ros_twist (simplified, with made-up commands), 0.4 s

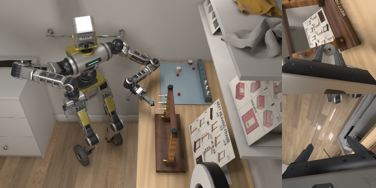R 376 -275 272, 0 0 -100, 0 100 0, 110. L 488 187 145, 92 21 -32, -38 34 -86, 32. Base. Camera 1466 -664 1437, -58 45 -68, 62 79 0

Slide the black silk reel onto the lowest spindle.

right_twist: {linear: {x: 0.000, y: 0.000, z: 0.000}, angular: {x: 0.00, y: 0.00, z: 0.00}}
right_gripper: {position: 0.110}
left_twist: {linear: {x: 0.013, y: -0.007, z: -0.010}, angular: {x: 0.00, y: 0.00, z: 0.00}}
left_gripper: {position: 0.022}
cmd_vel: {linear: {x: 0.000, y: 0.000}, angular: {z: 0.000}}
